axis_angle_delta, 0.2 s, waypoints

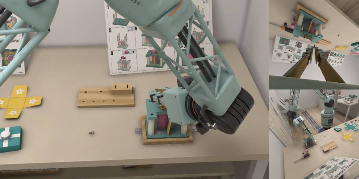R 503 -613 172, 78 34 -53, -40 92 1, 9. Base. Camera -322 -510 869, 77 -3 -63, -5 -100 0

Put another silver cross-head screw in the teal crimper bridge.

position: -1.9 -8.9 -1.5; rotation: 0.38 -0.93 -0.05 17.3; gripper: 0.0
base: -0.1 0.0 0.0
